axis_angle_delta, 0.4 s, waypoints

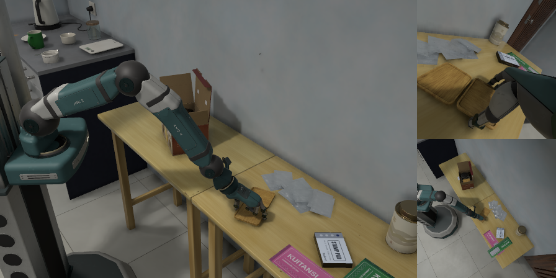R 714 -88 15, 12 23 -97, 87 -49 -1, 59, tips 15 -3 124, 15 97 125, 6 45 63. Base. Camera 550 -1075 923, 2 85 -53, 100 -3 -1

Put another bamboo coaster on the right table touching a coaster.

position: 0.2 0.5 -0.2; rotation: 0.39 -0.73 0.56 0.5; gripper: 4.4; thumb: 0.1 0.8 0.1; index: 0.0 -0.8 0.1; middle: 0.0 0.0 0.0
base: 0.0 0.0 0.0
